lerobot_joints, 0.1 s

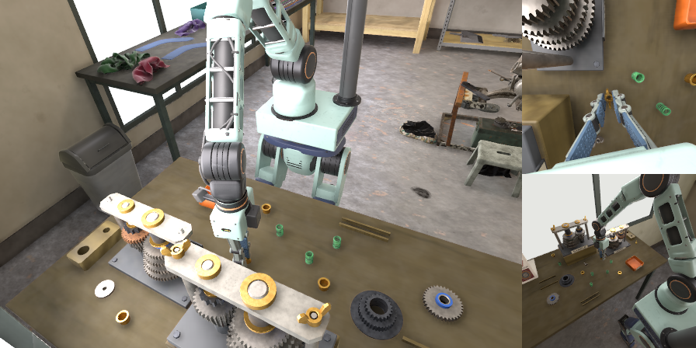R joints 2 39 17 102 -16 42 -82, 521 100 40, -1 0 -100, -96 -27 1, 17. Torso joints 405. Base. Camera 855 392 649, -64 -42 -64, -50 87 -7
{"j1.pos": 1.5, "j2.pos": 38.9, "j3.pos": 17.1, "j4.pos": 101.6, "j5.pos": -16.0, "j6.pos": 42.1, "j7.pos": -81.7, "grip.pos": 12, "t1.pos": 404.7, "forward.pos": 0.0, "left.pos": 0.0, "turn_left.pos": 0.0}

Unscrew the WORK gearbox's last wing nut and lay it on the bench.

{"j1.pos": 1.2, "j2.pos": 40.4, "j3.pos": 16.6, "j4.pos": 101.7, "j5.pos": -16.6, "j6.pos": 40.4, "j7.pos": -81.3, "grip.pos": 0, "t1.pos": 404.8, "forward.pos": 0.0, "left.pos": 0.1, "turn_left.pos": 0.0}
